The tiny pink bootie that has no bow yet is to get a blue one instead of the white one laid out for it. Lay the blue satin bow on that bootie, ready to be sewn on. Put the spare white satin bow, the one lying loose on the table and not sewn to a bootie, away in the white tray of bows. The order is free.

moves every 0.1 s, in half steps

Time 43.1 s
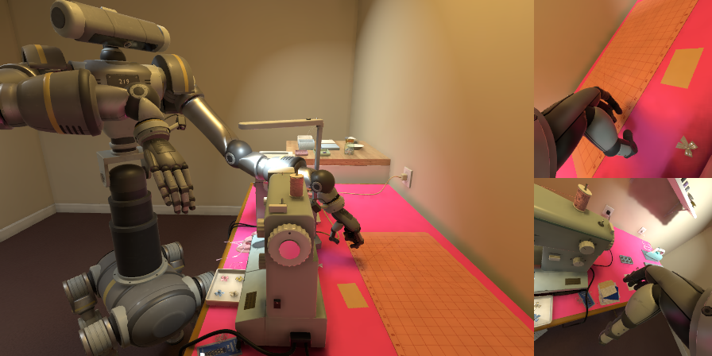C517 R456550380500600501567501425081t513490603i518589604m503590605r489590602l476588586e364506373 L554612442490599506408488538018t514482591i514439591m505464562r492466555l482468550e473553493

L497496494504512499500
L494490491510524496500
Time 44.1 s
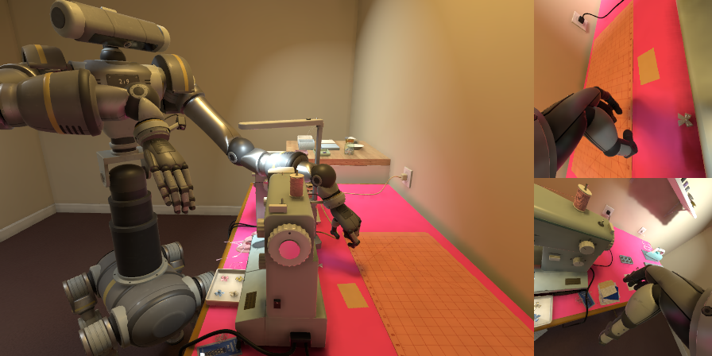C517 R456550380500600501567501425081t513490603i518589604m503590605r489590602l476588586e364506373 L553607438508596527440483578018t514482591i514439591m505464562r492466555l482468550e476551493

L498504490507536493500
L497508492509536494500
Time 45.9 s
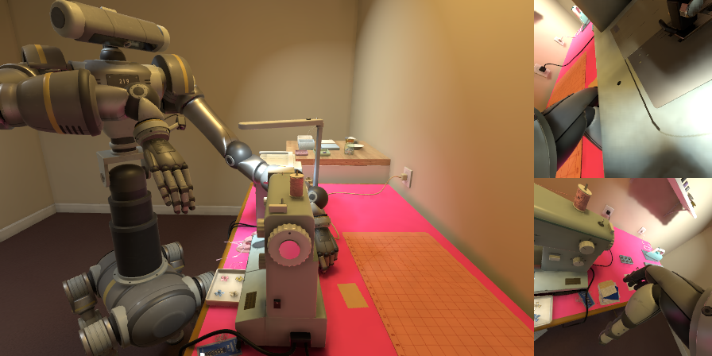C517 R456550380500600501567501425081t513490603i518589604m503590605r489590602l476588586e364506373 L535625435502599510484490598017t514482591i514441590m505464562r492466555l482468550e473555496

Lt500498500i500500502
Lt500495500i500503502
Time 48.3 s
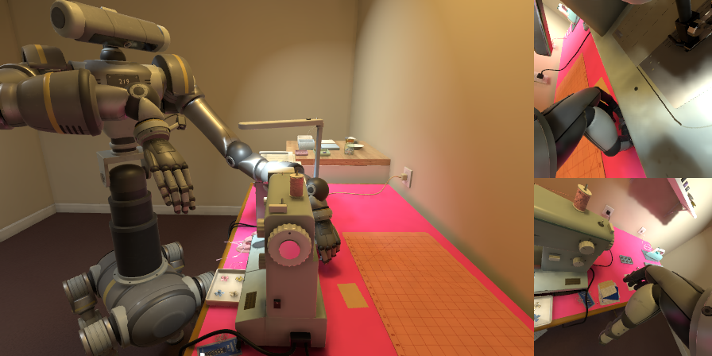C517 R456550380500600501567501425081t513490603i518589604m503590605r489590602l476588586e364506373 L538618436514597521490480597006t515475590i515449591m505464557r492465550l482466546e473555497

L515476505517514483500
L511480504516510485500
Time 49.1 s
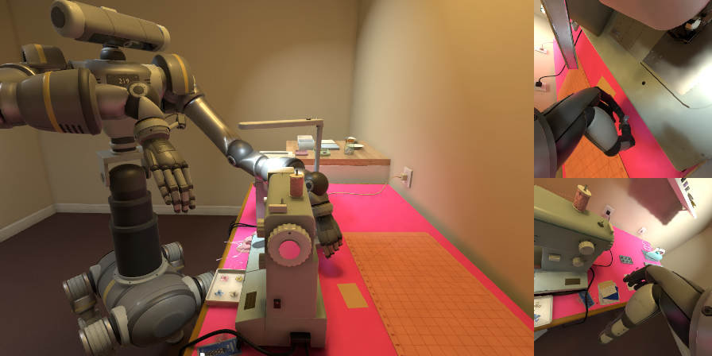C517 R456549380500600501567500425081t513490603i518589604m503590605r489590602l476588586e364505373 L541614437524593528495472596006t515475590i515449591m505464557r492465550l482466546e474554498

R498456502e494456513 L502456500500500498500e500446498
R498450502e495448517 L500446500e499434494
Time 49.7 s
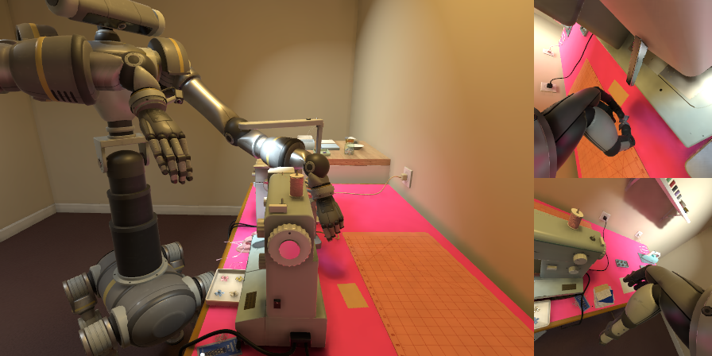C517 R456536380500600500567500426081t513490603i518589604m503590605r489590602l476588586e362491378 L541601438524593528495473596006t515475590i515449591m505464557r492465550l482466546e474535495

hold
hold
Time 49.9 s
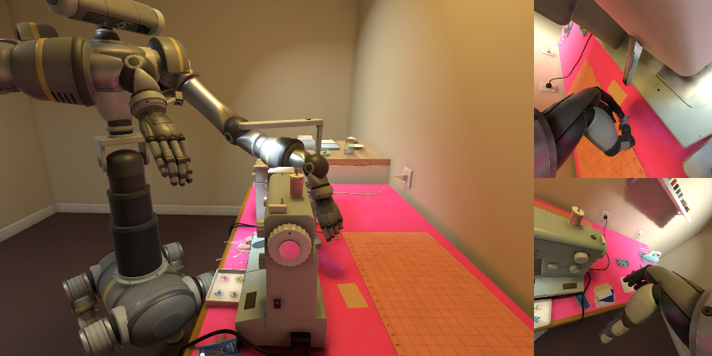C517 R456538380500600501567501426081t513490603i518589604m503590605r489590602l476588586e362491378 L541602438524593528495472596006t515475590i515449591m505464557r492465550l482466546e473534495

hold
hold
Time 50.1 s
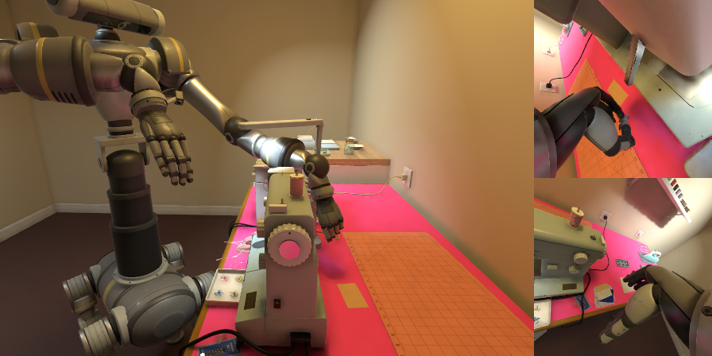C517 R456537380500600501567501426081t513490603i518589604m503590605r489590602l476588586e362491378 L541602437524593528495472596006t515475590i515449591m505464557r492465550l482466546e473534495

L487486521500494500500
L475474543498488500500
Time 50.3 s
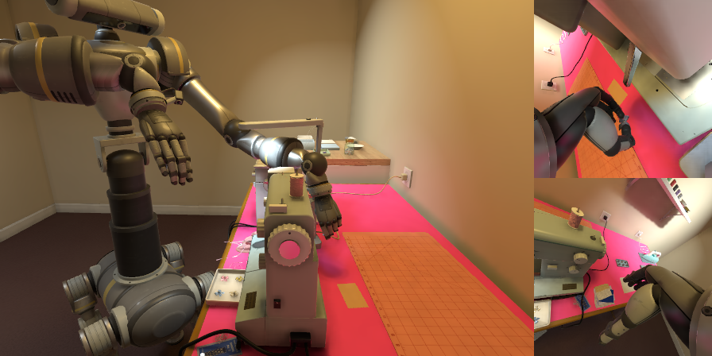C517 R456537380500600501567501426081t513490603i518589604m503590605r489590602l476588586e362490378 L539600440523593529492473596006t515475590i515449591m505464557r492465550l482466546e473537498

L466466559496486499500
L462460562494488499500
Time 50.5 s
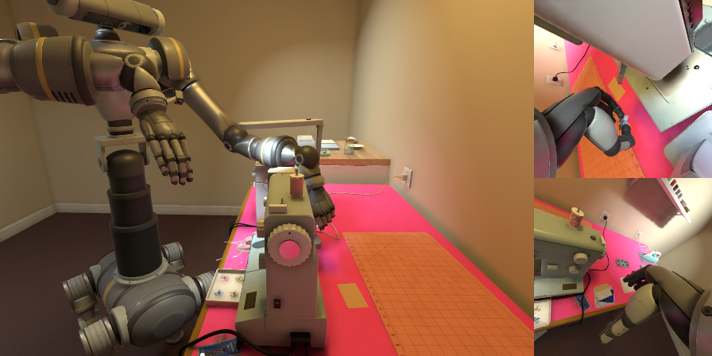C517 R456537380500600501567500426081t513490603i518589604m503590605r489590602l476588586e362490378 L535596447523593528487475596006t515475590i515449591m505464557r492465550l482466546e470543508

L458464562494492501500
L456468561494496501500
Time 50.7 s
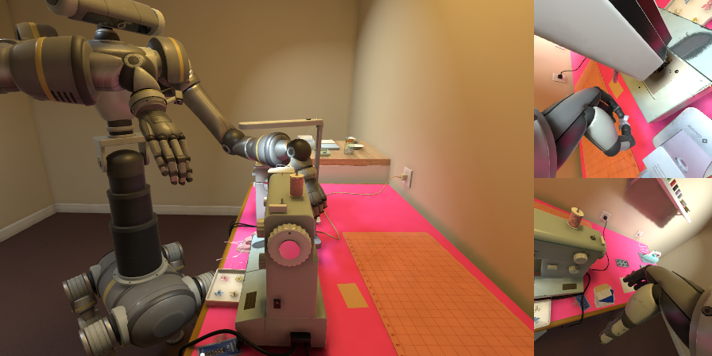C517 R456537380500600501567500426081t513490603i518589604m503590605r489590602l476588586e362490378 L531593452522594526485476596006t515475590i515449591m505464557r492465550l482466546e467547518

L451472557492502501500
L442476551492508501500
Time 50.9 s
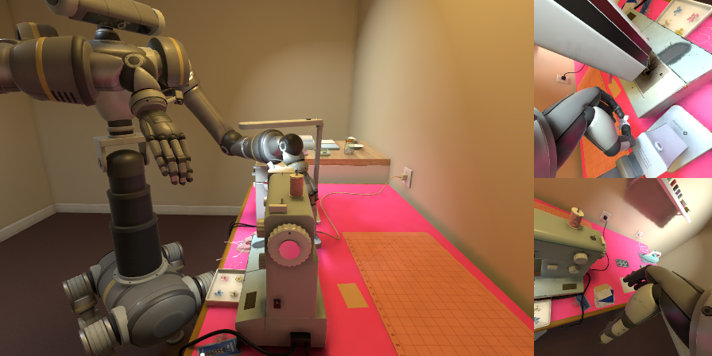C517 R456537380500600501567500426081t513490603i518589604m503590605r489590602l476588586e362490378 L525589459522595523486480597006t515475590i515449591m505464557r492465550l482466546e464550527

L431486536492512499500
L424496519493516497500
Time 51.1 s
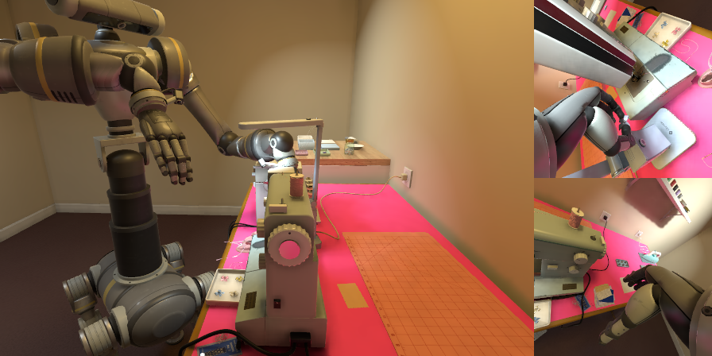C517 R456537380500600501567500426081t513490603i518589604m503590605r489590602l476588586e362490378 L517588462524595519491483598006t515475590i515449591m505464557r492465550l482466546e460552535

L421504502493518495500
L421512490493518495500
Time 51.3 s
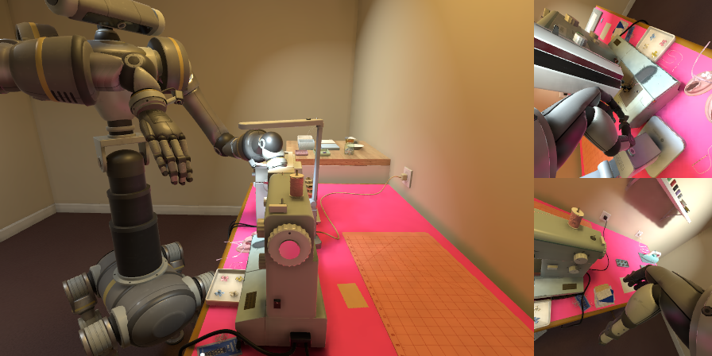C517 R456537380500600501567500426081t513490603i518589604m503590605r489590602l476588586e362490378 L508589462527595514497486599006t515475590i515449591m505464557r492465550l482466546e455554540

L423520479493516495500
L428526470493516497500e458520503
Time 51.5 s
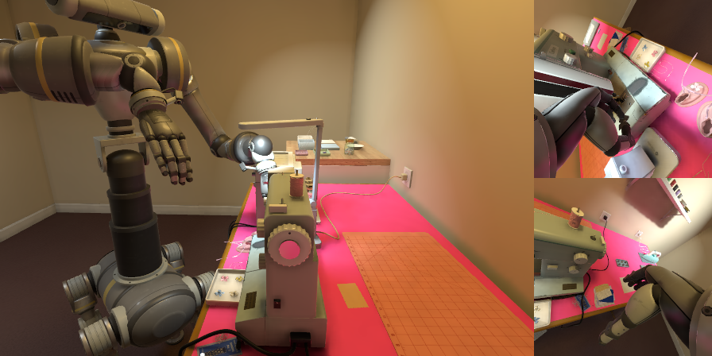C517 R456537380500600501567500426081t513490603i518589604m503590605r489590602l476588586e362490378 L500591459529595510503488599006t515475590i515449591m505464557r492465550l482466546e451555542

L434530461493516497500
L441532456495516497500
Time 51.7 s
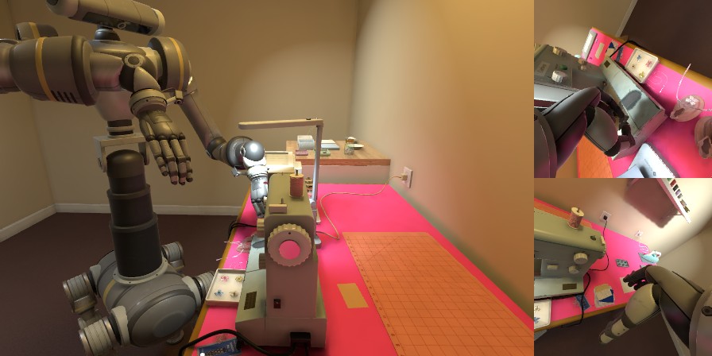C517 R456537380500600501567500426081t513490603i518589604m503590605r489590602l476588586e362490378 L493594454531595506509490599006t515475590i515449591m505464557r492465550l482466546e447558542

L448532448498514498500
L455534441498512500500
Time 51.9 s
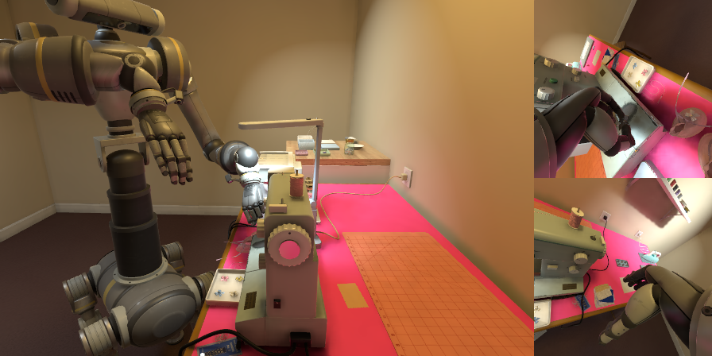C517 R456537380500600500567500426081t513490603i518589604m503590605r489590602l476588586e362490378 L489597450532595505512491599006t515475590i515449591m505464557r492465550l482466546e445559539

L460534436498512500500
L464534435498510502500
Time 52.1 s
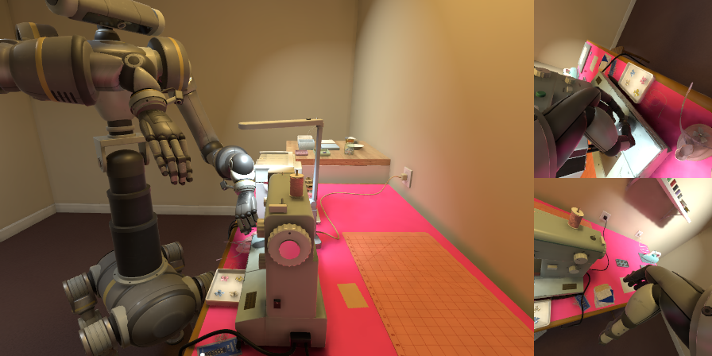C517 R456537380500600500567500426081t513490603i518589604m503590605r489590602l476588586e362490378 L484601441531595502518492598006t515475590i515449591m505464557r492465550l482466546e443560534

L470532434498510502500
L472534432498510502500e489506439
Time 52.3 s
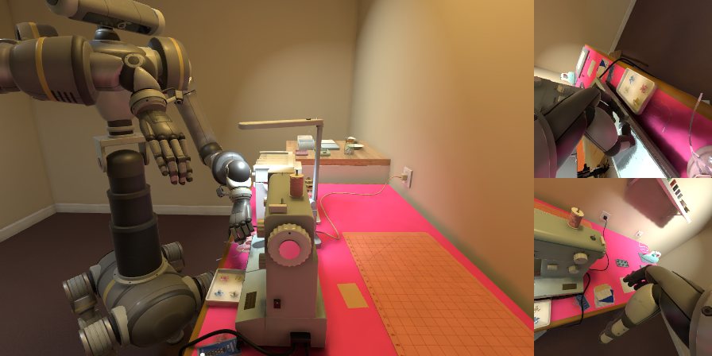C517 R456537380500600500567500425081t513490603i518589604m503590605r489590602l476588586e362490378 L481605434531595501521492597006t515475590i515449591m505464557r492465550l482466546e443561528

L475534429500510502500
L475534429500508502500
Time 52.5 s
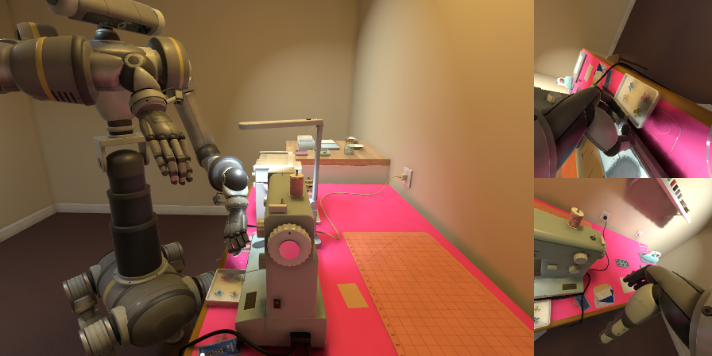C517 R456537380500600500567500426081t513490603i518589604m503590605r489590602l476588586e362490378 L479608428530595500524492597006t515475590i515449591m505464557r492465550l482466546e442561521

L482534430501508504500e517488438
L484536432501508504500e534480441
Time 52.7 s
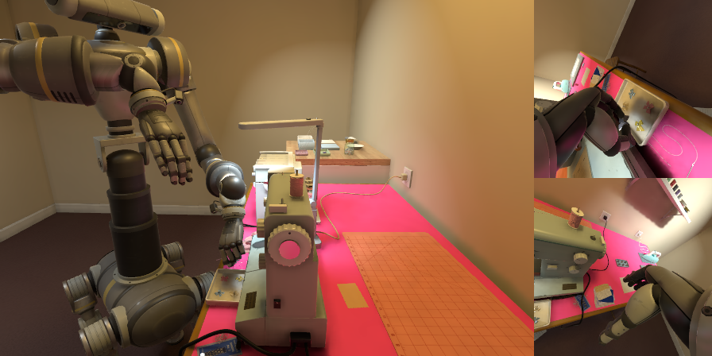C517 R456537380500600500567500426081t513490603i518589604m503590605r489590602l476588586e362490378 L477612421529596500527492596006t515475590i515449591m505464557r492465550l482466546e443560514

L492530441501508504500e535476445
L494526452e518482452
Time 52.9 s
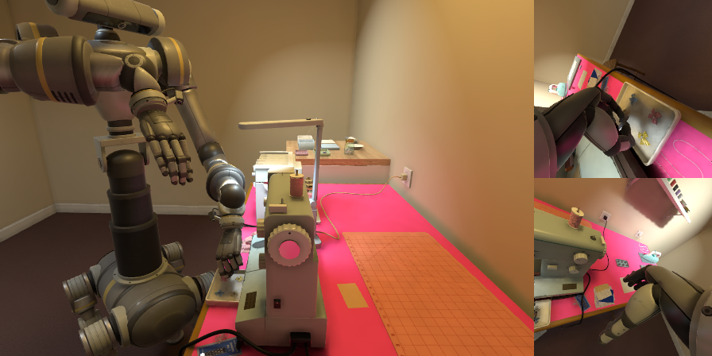C517 R456537380500600500567500426081t513490603i518589604m503590605r489590602l476588586e362490378 L476616413527596499531492595006t515475590i515449591m505464557r492465550l482466546e447558508

L497514474498502502500
L499504492
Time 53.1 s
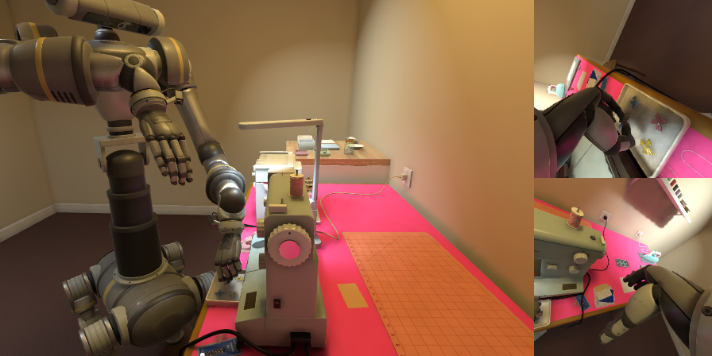C517 R456537380500600501567500426081t513490603i518589604m503590605r489590602l476588586e362491378 L475617411527596499531493595006t515475590i515449591m505464557r492465550l482466546e448556504

hold
hold
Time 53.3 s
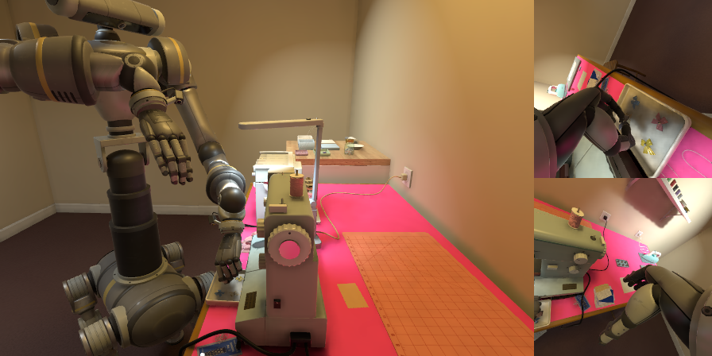C517 R456537380500600500567500426081t513490603i518589604m503590605r489590602l476588586e362490378 L475617410527596498531493595006t515475590i515449591m505464557r492465550l482466546e448556504

L500516500
L502532500
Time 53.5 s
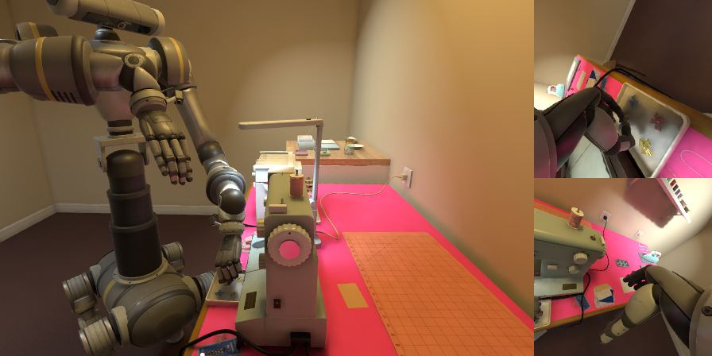C517 R456537380500600500567500426081t513490603i518589604m503590605r489590602l476588586e362490378 L475619410527596499531493595006t515475590i515449591m505464557r492465550l482466546e448556504

L500532500
L500522502
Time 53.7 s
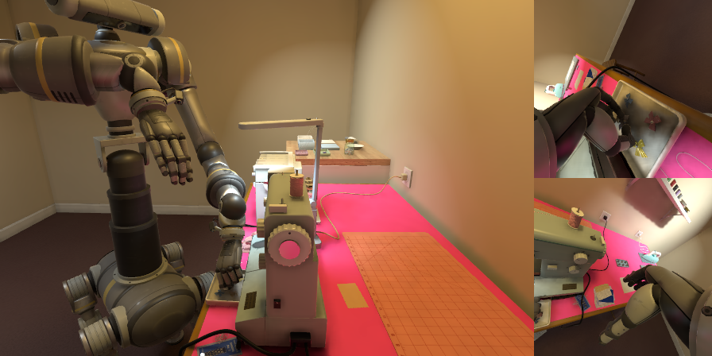C517 R456537380500600500567500426081t513490603i518589604m503590605r489590602l476588586e362490378 L475622410526596498531493595006t515475590i515449591m505464557r492465550l482466546e448556502

L500512502
hold
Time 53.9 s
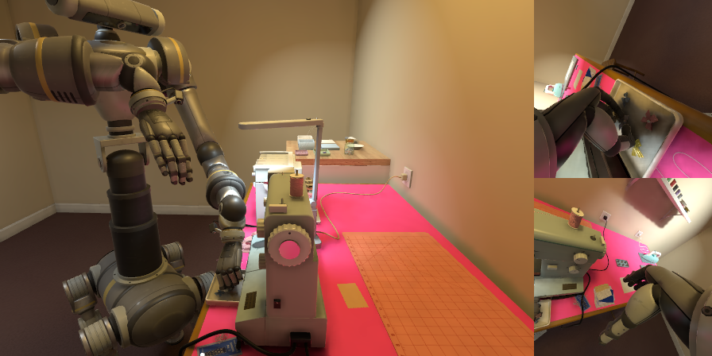C517 R456537380500600500567500426081t513490603i518589604m503590605r489590602l476588586e362490378 L476623411526596498531493595006t515475590i515449591m505464557r492465550l482466546e448556502

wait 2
Lt500499500i500502499
Lt500499500i500501500
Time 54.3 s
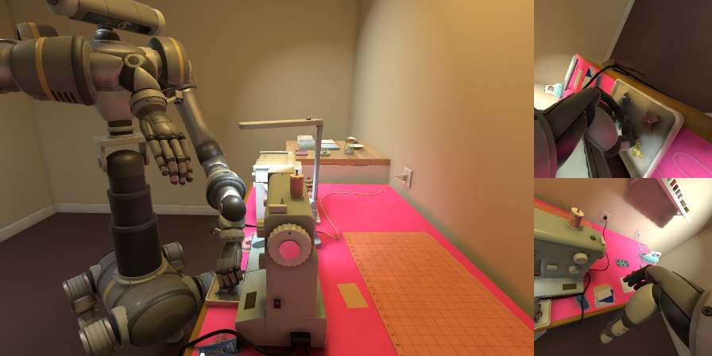C517 R456537380500600500567500426081t513490603i518589604m503590605r489590602l476588586e362490378 L475623411527596498531493595006t515475590i515449591m505464557r492465550l482466546e448556502

Lt500501500i500499500
hold
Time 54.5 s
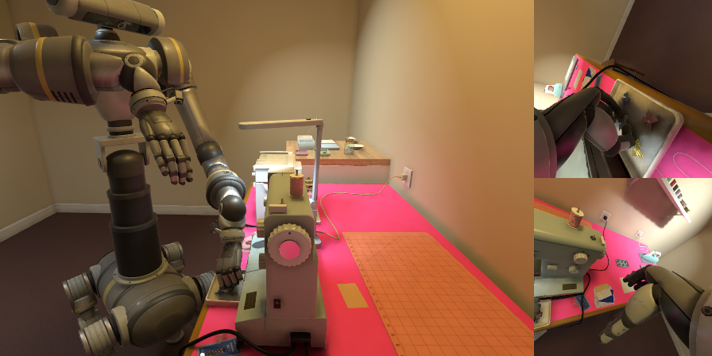C517 R456537380500600501567500426081t513490603i518589604m503590605r489590602l476588586e362490378 L476623411527596498531493595006t515475591i515449592m505464557r492465550l482466546e448556502

Lt500502500i500498500
Lt500502500i500498500
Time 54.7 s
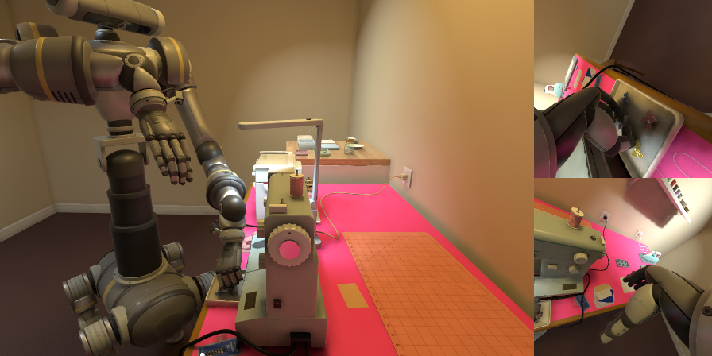C517 R456537380500600500567500426081t513490603i518589604m503590605r489590602l476588586e362490378 L475623411527596498531493595007t515476590i515448592m505464557r492465550l482466546e448556502

Lt499505501i499494500
Lt499504500i499494500m500500502r500500502l500500501
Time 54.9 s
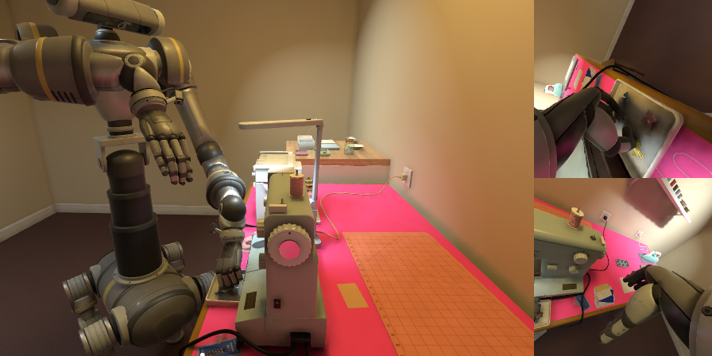C517 R456537380500600500567500426081t513490603i518589604m503590605r489590602l476588586e362490378 L476623411526596498531493595010t515478591i515446592m505464557r492465550l482466546e448556502

Li499495500m500500504
hold
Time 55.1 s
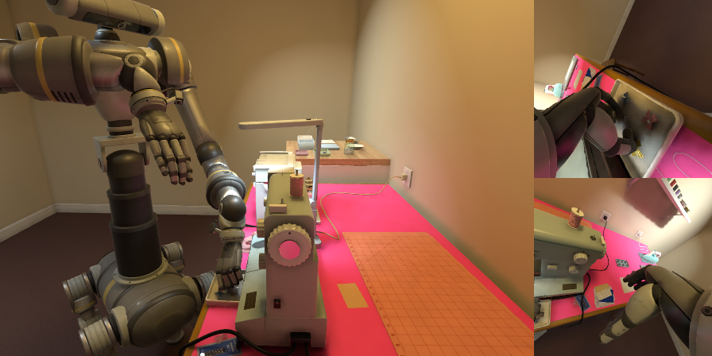C517 R456537380500600500567500426081t513490603i518589604m503590605r489590602l476588586e362490378 L476623411527596498531493595014t514480591i514442592m505464558r492465551l482466546e448556502

Li500499500m500500503r500500502l500500501
Ll500500501
Ll500500501
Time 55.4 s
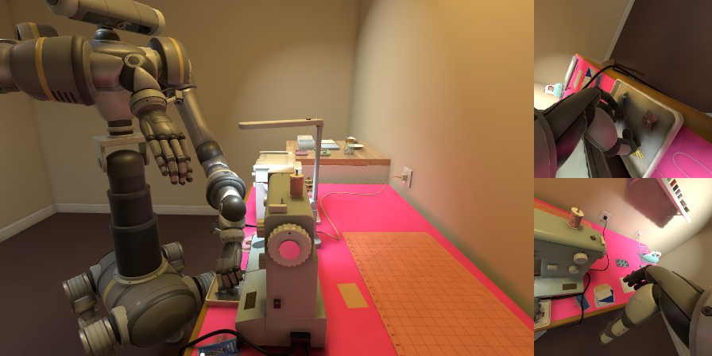C517 R456537380500600500567500426081t513490603i518589604m503590605r489590602l476588586e362490378 L476623411527596498531493595015t514480590i514441592m505464562r492465553l481466548e448556502

Lr500500501l500500501
L500494500
L500486500
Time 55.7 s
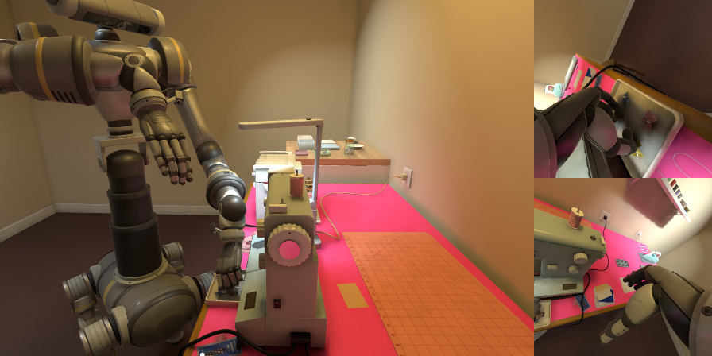C517 R456537380500600501567500426081t513490603i518589604m503590605r489590602l476588586e362491378 L475623410527596498531493595015t514480590i514441592m505464562r492465554l481466548e448556502

L500478500r500501501l501500501
L498472498501500504500
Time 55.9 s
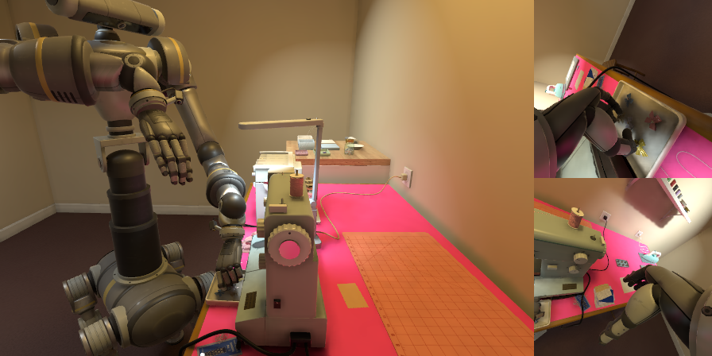C517 R456537380500600501567500426081t513490603i518589604m503590605r489590602l476588586e362490378 L475621410527596498531493595015t514480590i514441592m505464562r492465554l481466549e448556503

L490474492500498510500
L483484485500494520500r500500501l500501501
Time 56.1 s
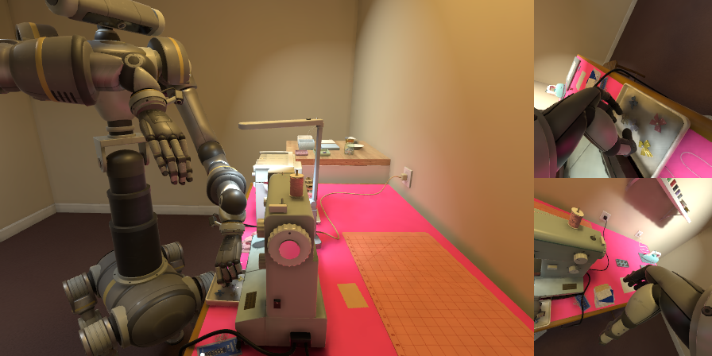C517 R456537380500600500567500426081t513490603i518589604m503590605r489590602l476588586e362490378 L475618410523597499531494595015t514480590i514441592m505464562r492466555l482466549e448556503

L476492480501492526500
L476496480501492528500
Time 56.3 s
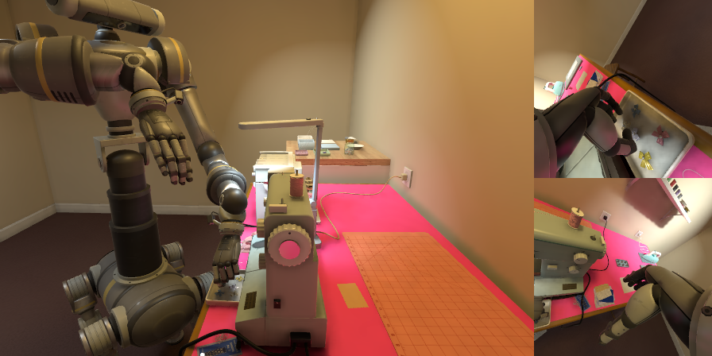C517 R456537380500600500567500426081t513490603i518589604m503590605r489590602l476588586e362490378 L472617408514599499528497596015t514480590i514441592m505464562r492466555l482467550e448556501

L478496481500492524500
L483500487499494518500
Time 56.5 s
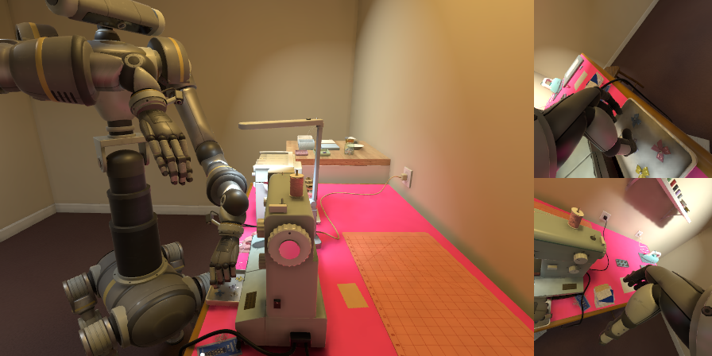C517 R456537380500600500567500426081t513490603i518589604m503590605r489590602l476588586e362490378 L470617406506600499526499596015t514480590i514441592m505464562r492466556l482467550e448555498

L490500492498498511500
L495498497499500504500
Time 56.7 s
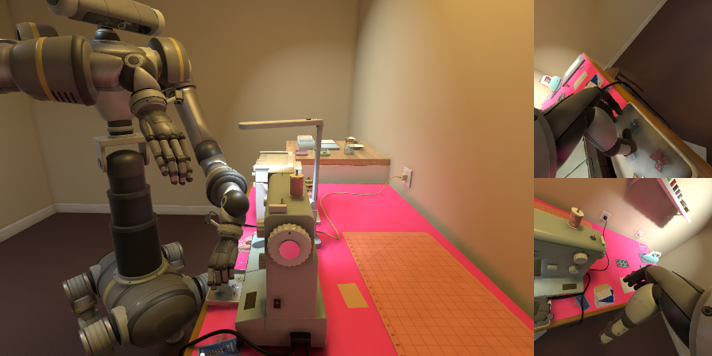C517 R456537380500600500567500426081t513490603i518589604m503590605r489590602l476588586e362490378 L468617405500600499524501597015t514480590i514441592m505464562r492466556l482467550e447555497

hold
hold
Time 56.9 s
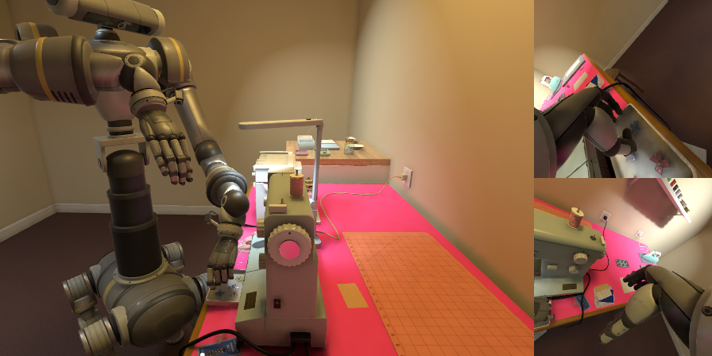C517 R456537380500600500567500426081t513490603i518589604m503590605r489590602l476588586e362490378 L468616405499600499524501597015t514480590i514441592m505464562r492466556l482467550e447555497

hold
L500518502500496498500
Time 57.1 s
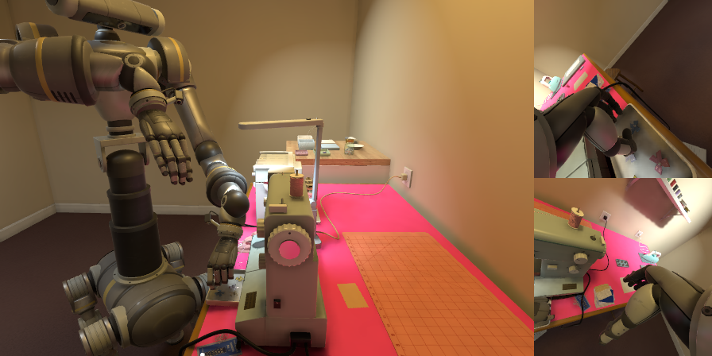C517 R456537380500600500567500426081t513490603i518589604m503590605r489590602l476588586e362490378 L468617405500600499524501597015t514480590i514441592m505464562r492466556l482467550e447555497

L500532502499494496500
L500532500
